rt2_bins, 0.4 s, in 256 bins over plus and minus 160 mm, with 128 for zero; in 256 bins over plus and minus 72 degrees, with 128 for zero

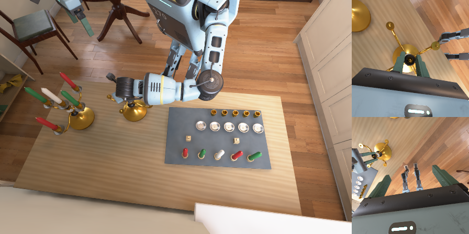R 489 -93 405, 0 0 -100, 0 -100 0, 110. L 528 127 159, -8 -49 -87, -99 17 0, 28. Base. Camera 659 614 837, -29 -31 -91, -69 72 -3

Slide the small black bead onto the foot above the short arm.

0 128 128 128 128 128 128 0 128 128 128 128 127 128 153 128 128 128
